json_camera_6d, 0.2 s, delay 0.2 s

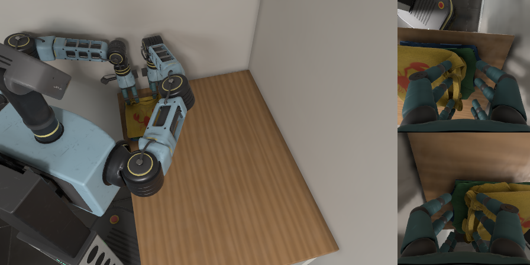R -175 -176 1282, -4 64 77, 30 74 -60, 42, tips 19 -29 131, 19 30 131, -19 29 131, -19 -30 131. L -279 -151 1263, 6 61 79, -30 -74 60, 41, tips 19 29 131, 19 -29 131, -19 -29 131, -19 29 131. Base. Camera 1033, 1 -57 -82
{"right": {"position": [-0.175, -0.176, 1.282], "rotation": [0.955, -0.206, 0.215, 0.296, 0.742, -0.602], "gripper": 0.042, "thumb": [0.019, -0.029, 0.131], "index": [0.019, 0.030, 0.131], "middle": [-0.019, 0.029, 0.131], "ring": [-0.019, -0.030, 0.131]}, "left": {"position": [-0.279, -0.151, 1.263], "rotation": [-0.953, 0.272, -0.134, -0.296, -0.742, 0.601], "gripper": 0.041, "thumb": [0.019, 0.029, 0.131], "index": [0.019, -0.029, 0.131], "middle": [-0.019, -0.029, 0.131], "ring": [-0.019, 0.029, 0.131]}, "base": [0.000, 0.000, 0.000]}

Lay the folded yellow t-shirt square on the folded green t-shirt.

{"right": {"position": [-0.176, -0.180, 1.285], "rotation": [0.954, -0.211, 0.212, 0.296, 0.769, -0.567], "gripper": 0.042, "thumb": [0.019, -0.029, 0.131], "index": [0.019, 0.030, 0.131], "middle": [-0.019, 0.029, 0.131], "ring": [-0.019, -0.029, 0.131]}, "left": {"position": [-0.280, -0.154, 1.267], "rotation": [-0.954, 0.270, -0.134, -0.297, -0.766, 0.570], "gripper": 0.042, "thumb": [0.019, 0.029, 0.132], "index": [0.019, -0.029, 0.131], "middle": [-0.019, -0.030, 0.131], "ring": [-0.019, 0.029, 0.131]}, "base": [0.000, 0.000, 0.000]}
